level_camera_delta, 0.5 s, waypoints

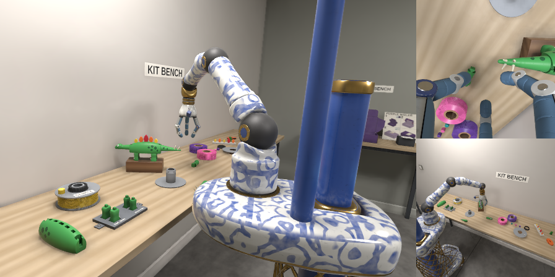R -92 244 1276, -1 100 3, -92 -2 39, 48, tips 0 -32 146, 28 16 147, -27 16 147. Base. Camera 434, 1 20 98, 100 -6 0

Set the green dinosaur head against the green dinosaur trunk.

R522563577497506499499t500500500i500499500m500500500 B500501500
